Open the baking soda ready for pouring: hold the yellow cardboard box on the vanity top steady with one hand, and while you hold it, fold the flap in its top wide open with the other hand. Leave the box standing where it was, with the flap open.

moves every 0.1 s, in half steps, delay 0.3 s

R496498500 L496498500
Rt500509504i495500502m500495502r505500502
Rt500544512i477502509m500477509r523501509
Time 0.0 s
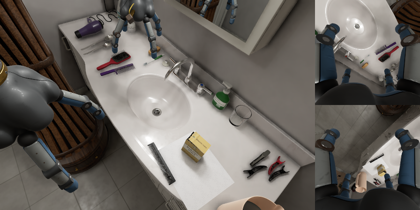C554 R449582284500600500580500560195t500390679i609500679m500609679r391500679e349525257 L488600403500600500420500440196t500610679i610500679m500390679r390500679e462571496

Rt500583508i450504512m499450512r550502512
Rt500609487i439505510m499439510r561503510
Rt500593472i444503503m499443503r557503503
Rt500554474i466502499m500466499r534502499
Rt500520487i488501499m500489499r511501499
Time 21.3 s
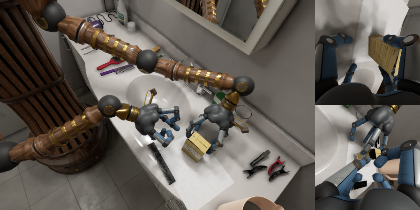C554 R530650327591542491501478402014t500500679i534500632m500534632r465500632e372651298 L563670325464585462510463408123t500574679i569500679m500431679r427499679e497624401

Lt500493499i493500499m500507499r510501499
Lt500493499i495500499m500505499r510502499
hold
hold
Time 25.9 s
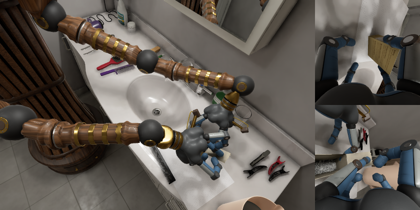C554 R566642298590542492501478402014t500500678i534500632m500534632r465500632e397615313 L563670325463585461510463408114t500573679i560500678m500440678r430498678e497625401

hold
hold
hold
hold
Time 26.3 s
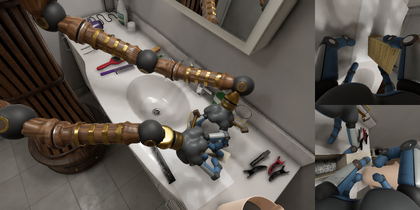C554 R566643298590542492501478402014t500500678i534500632m500534632r465500632e398615313 L563670325463585461510463408114t500573679i560500678m500440678r430498678e497625401

hold
R490496503
hold
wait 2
R490480503 Lt500497500r504503500
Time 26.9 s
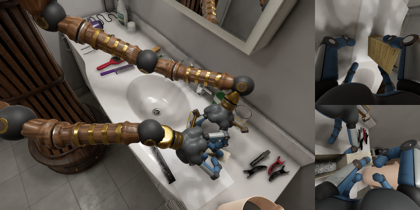C554 R566642298590542491501478402014t500500678i534500632m500534632r465500632e397615313 L563670325463585461510463408114t500573679i560500678m500440678r430498678e497625401

R486464503 Lt500499500r501500500
R484456502e498482486 L496498500t500501500i501500500m500499500r499500500
R480456502 L496500502t500502500i502500500m500498500r499500500
R474460503 L496500502t500502500i503500500m500497500r498501500
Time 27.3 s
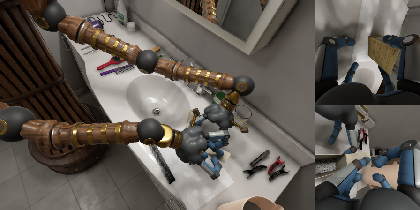C554 R565640298590542491501478402014t500500678i534500632m500534632r465500632e397615312 L563670325463585461510462408114t500573679i560500678m500440678r429498679e497625401

R468472505 L498500502t500502500i504500500m500496500r498501500
R468476503 L500498504502500498500t500507500i512500501m500488501r492501500
R468476503 L501496508504500496500t500509500i518500501m500482501r488502500
R468476503 L505490513507500491500t500506500r491502500
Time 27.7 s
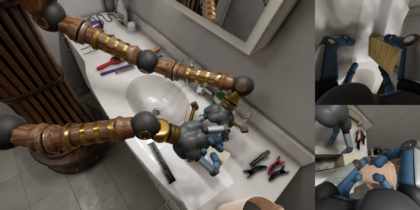C554 R561632298590542491501478402014t500500678i534500632m500534632r465500632e394615305 L564670326463585462510463408119t500576679i562500678m500438678r427498679e497625401

R468476503 L512484519513500487500t500501500r498501500
R468476505 L514472521518500482500t500497500
R468476501 L515460523522500480500e508472503
R468476503 L514444521520500478500
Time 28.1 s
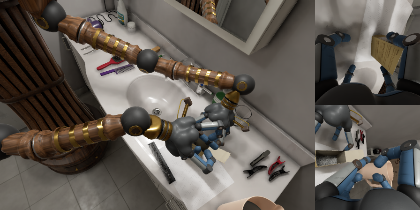C554 R555627299590542491501478402014t500500678i534500632m500534632r465500632e389618298 L566670328468588465508466406143t500584679i579500679m500421679r416500679e497624401

R470476503 L512426517516498476500r501500500
R470476505 L505412512509498475500
R468476501 L501406508504500477500
R468474503e488494483 L496404504498500482500e510472517
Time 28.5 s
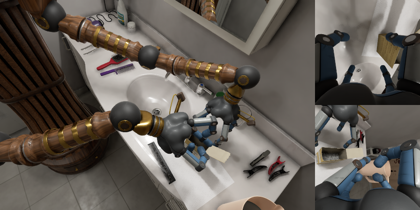C554 R549622299590542491501478402014t500500678i534500632m500534632r465500632e385620293 L571660333483596479504479402142t500581679i580500679m500420679r418500679e499621404

R470476503 L496406502492500485500e514462533
R472478501 L496418504491500487500e514458541
R476482503 L496432504491500491500e511462531
R484484502 L496448500491500495500
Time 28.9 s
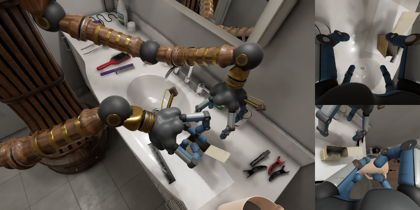C554 R542617300590542491501478402014t500500678i534500632m500534632r465500632e381621289 L572640334499598480502480402142t500581679i580500679m500420679r419500679e501618409

R488490501 L496466498496500496500
L496484500
L496494500
hold
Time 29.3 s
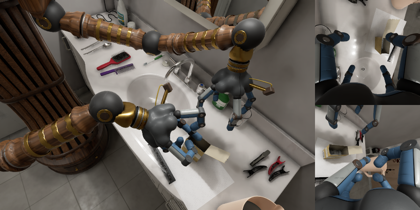C554 R538613301590542491501478402014t500500678i534500632m500534632r465500632e379621286 L572626334506596474501474404142t500581679i580500679m500420679r419500679e503611416

hold
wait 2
R498498500 L498498500
R500498500
hold
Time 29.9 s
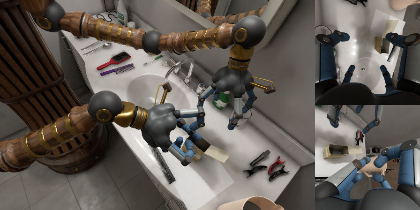C554 R538613300590542491501478402014t500500678i534500632m500534632r465500632e379621286 L572625334506596474501474404142t500581679i580500679m500420679r419500679e503610416

hold
hold
hold
hold
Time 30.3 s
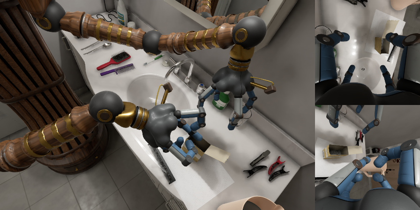C554 R539613300590542491501478402014t500500678i534500632m500534632r465500632e379621286 L572625334506596474500474404142t500581679i580500679m500420679r419500679e503610416

hold
hold
hold
hold
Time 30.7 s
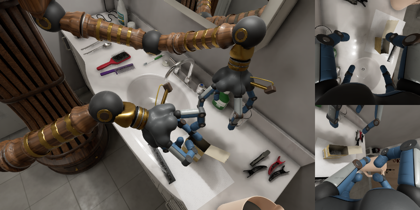C554 R538613300590542491501478402014t500500678i534500632m500534632r465500632e379621286 L572625334506596474500474404142t500581679i580500679m500420679r419500679e503610416

R496496500
hold
hold
hold
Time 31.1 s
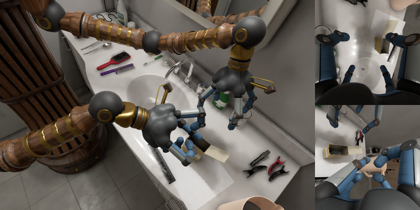C554 R538613300590542491501478402014t500500678i534500632m500534632r465500632e379621286 L572625334506596474500474404142t500581679i580500679m500420679r419500679e503610416

done
